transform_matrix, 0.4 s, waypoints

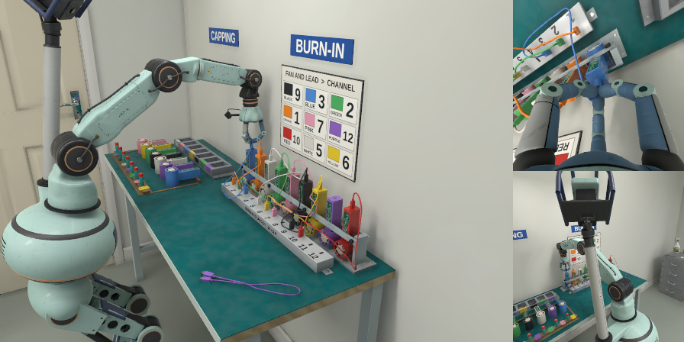R 615 52 189, 0 -5 -100, 86 50 -3, 0, tips 0 -10 132, 8 4 133, -5 3 132. Base. Camera -122 -1330 683, 45 82 -37, 88 -48 -1
matrix: -0.504 0.864 0.002 0.615 0.862 0.504 -0.054 0.052 -0.047 -0.026 -0.999 0.189; gripper: 0.000; thumb: 0.000 -0.010 0.132; index: 0.008 0.004 0.133; middle: -0.005 0.003 0.132
base: 0.000 0.000 0.000

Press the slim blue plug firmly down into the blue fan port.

matrix: -0.504 0.864 0.000 0.615 0.862 0.503 -0.055 0.050 -0.047 -0.028 -0.998 0.181; thumb: 0.000 -0.002 0.127; index: -0.004 -0.002 0.124; middle: 0.005 -0.003 0.124
